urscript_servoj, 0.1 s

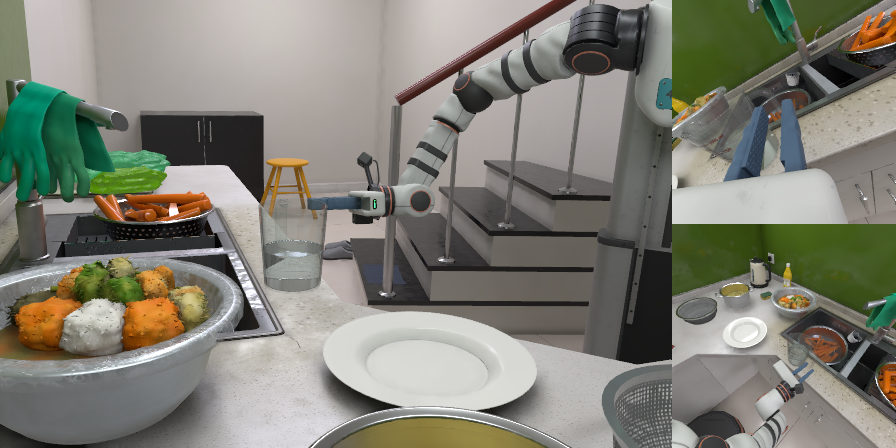R joints -54 61 70 -71 -59 1, 251 -626 119, 63 -78 -1, -77 -62 -18, 23. Torso joints 839. Camera 1242 -71 375, -86 -44 -25, -46 89 3
servoj([-0.9384, 1.0615, 1.2201, -1.2451, -1.0383, 0.0197])
rq_move(195)
set_torso([0.839])

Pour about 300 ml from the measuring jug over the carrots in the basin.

servoj([-1.0116, 1.1328, 1.2059, -1.2769, -0.9796, -0.0122])
